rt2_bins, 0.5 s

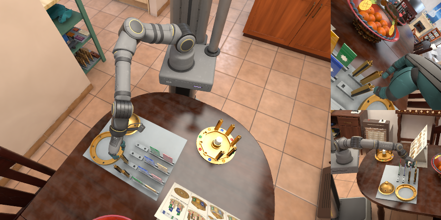R 613 -154 186, 0 0 -100, 96 -27 0, 13, tips 13 22 104, 13 58 105, 5 36 62. Base. Camera 776 93 918, -48 -13 -87, -22 97 -2

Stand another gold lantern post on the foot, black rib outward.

0 128 128 126 128 129 128 213 128 128 128 128 128 128 128 128 128 128 128 128
